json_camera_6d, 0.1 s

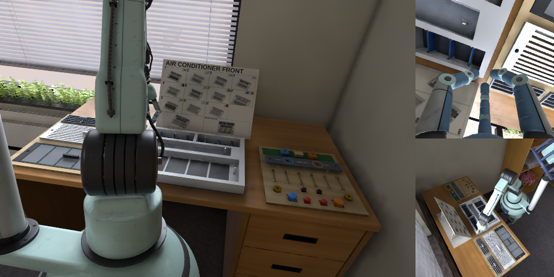R -235 -76 954, 1 83 56, -95 -16 26, 23, tips 0 -20 147, 16 10 147, -16 10 146. Base. Camera 562, 7 -84 -54
{"arm": {"position": [-0.235, -0.076, 0.954], "rotation": [-0.309, 0.532, -0.788, -0.951, -0.162, 0.264], "gripper": 0.023, "thumb": [0.000, -0.020, 0.147], "index": [0.016, 0.010, 0.147], "middle": [-0.016, 0.010, 0.146]}, "base": [0.000, 0.000, 0.000]}

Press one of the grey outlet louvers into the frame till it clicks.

{"arm": {"position": [-0.291, -0.091, 0.966], "rotation": [-0.545, 0.459, -0.702, -0.838, -0.305, 0.452], "gripper": 0.026, "thumb": [0.000, -0.021, 0.147], "index": [0.018, 0.011, 0.147], "middle": [-0.018, 0.011, 0.146]}, "base": [0.000, 0.000, 0.000]}
